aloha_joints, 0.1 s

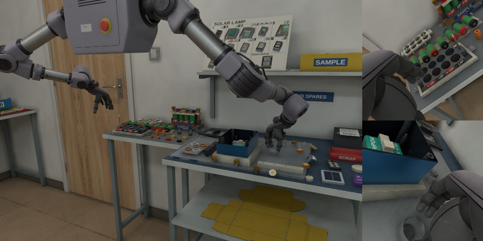R joints -3 46 75 84 -59 -71, 390 -510 51, 1 0 -100, 70 71 1, 42, tips 15 18 125, 23 75 125, 5 75 125, -11 40 66, -27 38 59. L joints -53 51 136 0 -46 51, 275 360 179, 0 0 -100, -100 0 0, 96, tips 15 12 123, 26 -105 124, 5 -106 125, -16 -106 122, -40 -102 103. Torso joints 569. Base. Camera -786 -709 451, 85 47 -23, 48 -88 -3
[-0.918, 0.898, 2.369, 0.008, -0.802, 0.893, 1.00, 0.015, 0.012, 0.123, 0.026, -0.105, 0.124, 0.005, -0.106, 0.125, -0.016, -0.106, 0.122, -0.040, -0.102, 0.103, -0.057, 0.805, 1.318, 1.457, -1.030, -1.231, 0.44, 0.015, 0.018, 0.125, 0.023, 0.075, 0.125, 0.005, 0.075, 0.125, -0.011, 0.040, 0.066, -0.027, 0.038, 0.059, 0.569, 0.000, 0.000, 0.000]

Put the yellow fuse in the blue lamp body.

[-0.924, 0.910, 2.367, 0.001, -0.797, 0.909, 1.00, 0.015, 0.012, 0.123, 0.026, -0.105, 0.124, 0.005, -0.106, 0.125, -0.016, -0.106, 0.122, -0.040, -0.102, 0.103, -0.078, 0.828, 1.359, 1.469, -1.025, -1.198, 0.44, 0.015, 0.018, 0.125, 0.023, 0.075, 0.125, 0.005, 0.075, 0.125, -0.012, 0.040, 0.065, -0.027, 0.038, 0.059, 0.569, 0.000, 0.000, 0.000]
